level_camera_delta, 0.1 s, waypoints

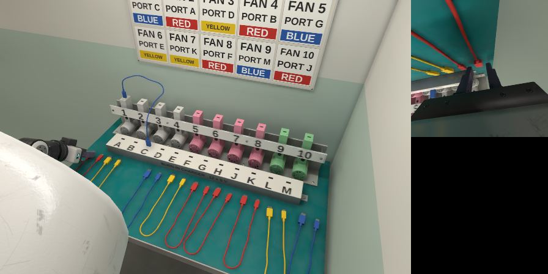R -428 666 700, 26 69 67, -93 0 36, 30. Base. Camera 691, -1 65 76, 100 1 0

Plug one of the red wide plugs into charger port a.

R501508503500499500470 B500500500
